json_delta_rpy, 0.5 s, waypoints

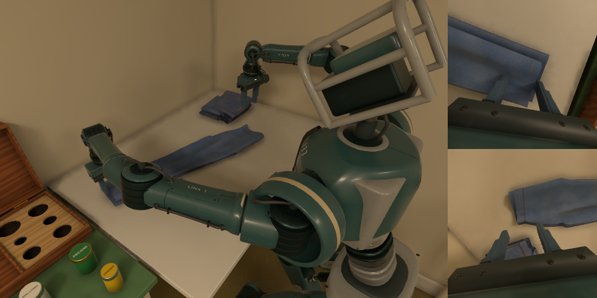R 534 -262 939, 1 1 -100, 5 100 1, 55. L 628 317 808, 0 -5 -100, 5 100 -5, 53. Base. Camera -88 558 1465, 54 -59 -60, -73 -68 1

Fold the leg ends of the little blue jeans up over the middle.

{"right": {"position": {"x": 0.1, "y": -0.2, "z": -0.1}}, "left": {"position": {"x": 0.3, "y": -0.4, "z": -8.3}}}
